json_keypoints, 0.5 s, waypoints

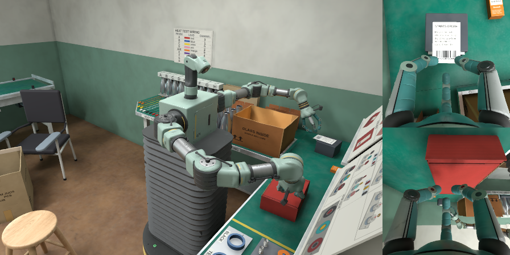R 584 -55 130, -2 62 -79, -88 35 30, 24, tips 0 -20 146, 17 10 146, -17 10 147. L 511 658 118, 58 -10 -81, 26 -92 30, 38, tips 0 27 146, 23 -13 146, -24 -14 146. Base. Camera 756 -1010 801, -53 74 -41, 81 59 1
{"right": {"points": [586.5, -129.0, 224.7, 603.3, -62.9, 123.5, 564.5, -47.3, 136.7], "thumb": [0.0, -19.9, 146.4], "index": [17.3, 10.4, 146.4], "middle": [-17.0, 9.9, 146.5]}, "left": {"points": [440.9, 669.6, 214.9, 518.0, 631.0, 126.5, 503.1, 684.6, 109.3], "thumb": [0.0, 27.4, 146.1], "index": [22.7, -13.4, 145.7], "middle": [-23.8, -13.9, 145.8]}, "base": [0.0, 0.0, 0.000]}

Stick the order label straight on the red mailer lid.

{"right": {"points": [587.1, -129.1, 224.0, 604.1, -62.9, 122.9, 564.9, -47.2, 136.3], "thumb": [0.0, -20.5, 146.7], "index": [17.7, 10.4, 146.4], "middle": [-17.4, 10.0, 146.4]}, "left": {"points": [465.1, 664.0, 184.3, 542.4, 624.8, 96.1, 527.0, 679.9, 78.4], "thumb": [0.0, 28.5, 146.3], "index": [24.3, -13.9, 146.0], "middle": [-24.5, -13.5, 146.1]}}
